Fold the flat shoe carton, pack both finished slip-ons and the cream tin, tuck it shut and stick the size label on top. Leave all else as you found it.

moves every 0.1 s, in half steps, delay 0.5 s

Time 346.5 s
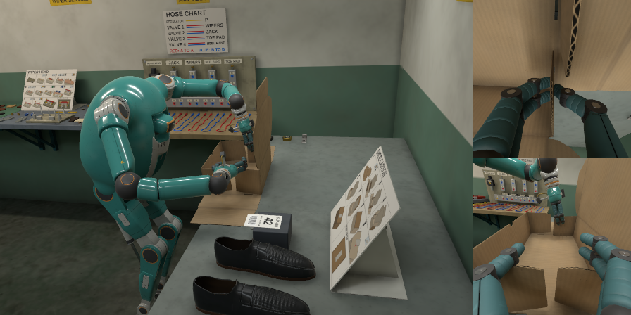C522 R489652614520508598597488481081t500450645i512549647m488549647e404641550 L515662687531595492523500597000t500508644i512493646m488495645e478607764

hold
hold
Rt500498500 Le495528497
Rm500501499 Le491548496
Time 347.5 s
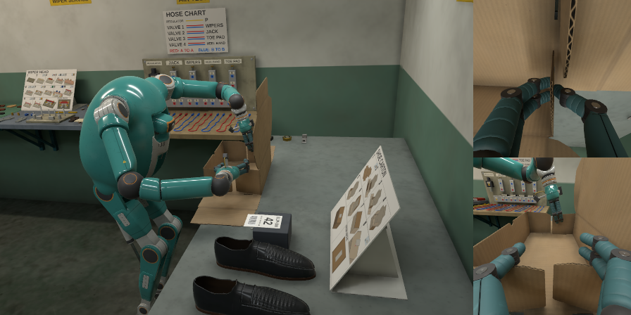C522 R491654614520509598598491481080t500451646i512549647m488548647e406641551 L515662687531595492523500597000t500508644i512493646m488495645e478611764

L500504502t500485492i500514493m500511495
L500502502t500495498i500505498m500504498
Lt500501500i500499500m500499500
Rm500502501 Lt500502500i500498500m500498500
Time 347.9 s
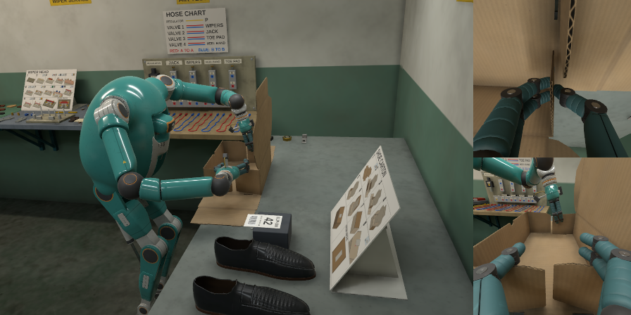C522 R491654614520509598598491481081t500451646i512549647m488548646e406641551 L515662687531595492523500597000t500508644i512493646m488495645e476617763

L500500500t500499500i500500499m500500499
L500484500t500500499i500499500m500499500
Rt500498499 L500460500t500503500i500496500m500497500
L501432506495500503500t500515500i500484500m500485501
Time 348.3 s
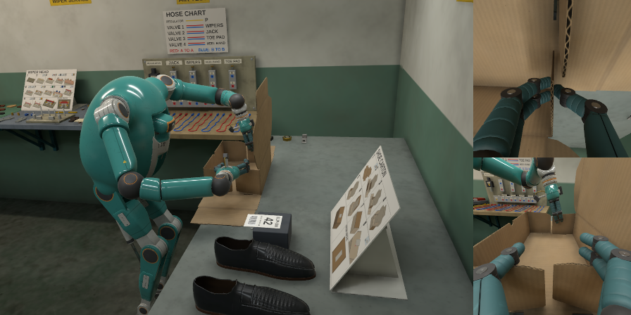C522 R491654614520509598598491481082t500450646i512549647m488549646e406641551 L515662687530595493523500597000t500509645i512493647m488494646e476617763

Rt500499499 L499420520488498507500t500507501i500494500m500494501
Rm500499500 L496444550471496518500t500511501i500490500m500489501
Rt500499500m500498499 L492478576454494528500t500504500i500496500m500495500
L486494589447492532500t500512500i500488500m500487500
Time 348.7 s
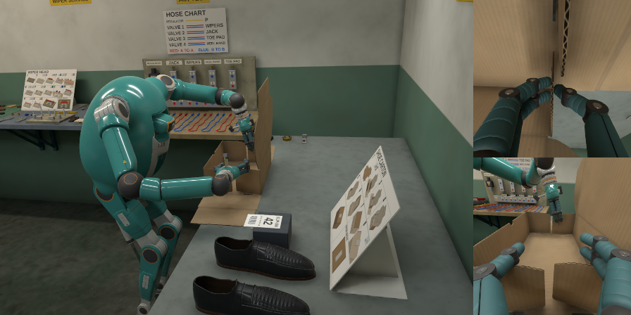C522 R491654614520509598598490481083t500449646i512549647m488551647e406641551 L514660688530595493523500597002t500511645i512491647m488492646e477615763

L483498588445492530500t500503500i500496500m500496500
Rm500498500 L470506579449490525500t500510500i500490500m500490500e395472594
L460514573454488520500t500510500i500489500m500488500e396448582
L456516561462488513500t500507500i500492500m500491500e407438562
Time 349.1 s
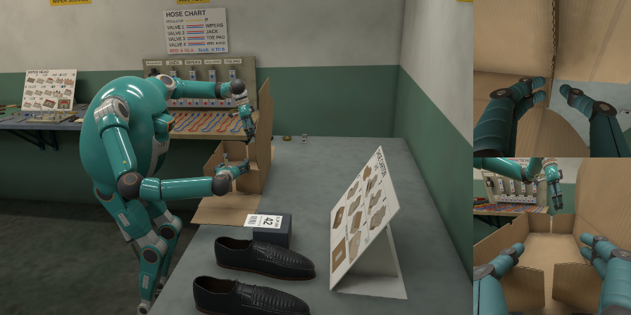C522 R491654614520509598598490481083t500450645i512549647m488551647e406641551 L513646693523596482521513597021t500520645i512482647m488483647e474610771

L457520543471488507500t500506500i500493500m500493500e424442543
L457522531479488503500
L457524526483490504500
L454524528483488502500e428524524
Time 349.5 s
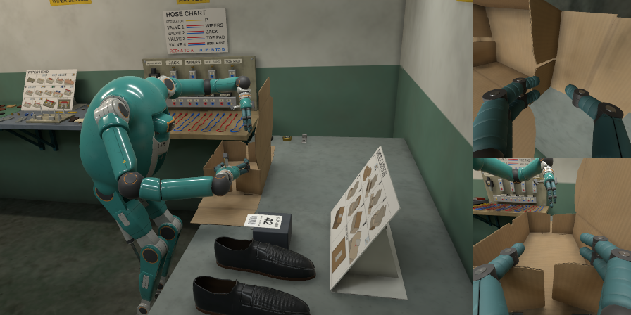C522 R491654614520509598598490481082t500450645i512549647m488549646e406641551 L508646711505584446508553584038t500529646i512473647m488474647e452608795

L447534532482486500500m500499500e407560525
L440540537482484498500e392570519
Rt500499501m500499501 L442554533482480498500e393568509
L450574529484478498500
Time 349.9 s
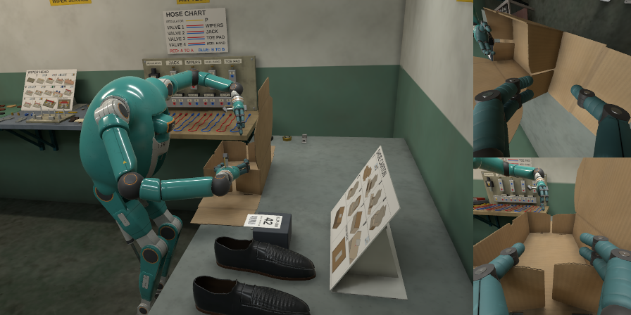C522 R491654614520509598598490481081t500450645i512549647m488549646e406641551 L498650722508568427496573568058t500538646i512463647m488464647e431595806

L461592524488478499500
Rt500499500m500499500 L479594518492480498500
L502572507498486500500e479546485
L521538497500494500500e516520494
